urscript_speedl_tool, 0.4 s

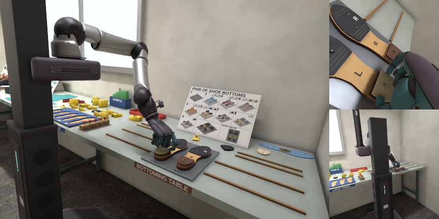R 19 337 712, 1 100 -1, 82 -1 -57, 30, tips 16 16 108, 16 78 109, 7 45 63, -10 43 56, -22 42 50. Base. Camera 378, 2 23 97, 100 -7 0

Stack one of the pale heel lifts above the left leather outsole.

speedl(in_tool([-0.001, 0.001, -0.006, 0.00, 0.00, 0.00]), a=5)
rq_move(178)
set_thumb([0.000, -0.012, 0.005])
set_index([-0.002, 0.014, 0.006])
set_middle([0.000, 0.000, 0.000])
set_ring([0.000, 0.000, 0.000])
set_little([0.000, 0.000, 0.000])
set_base([0.000, 0.000, 0.000])
